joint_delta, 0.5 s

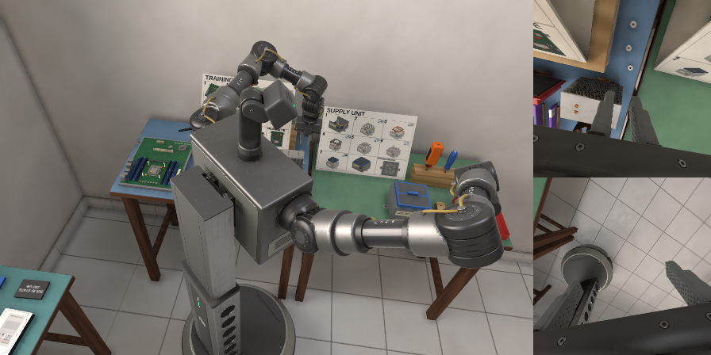R joints -15 130 14 114 -68 33 131, 401 -490 1212, 0 0 -100, 0 -100 0, 110. L joints 104 28 -120 95 -68 11 20, 545 255 1005, -3 3 -100, 70 -71 -4, 21. Torso joints 822. Base. Camera -422 -629 2129, 45 52 -73, 79 -61 4

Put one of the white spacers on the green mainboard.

L456501478410533493429500 B500500500
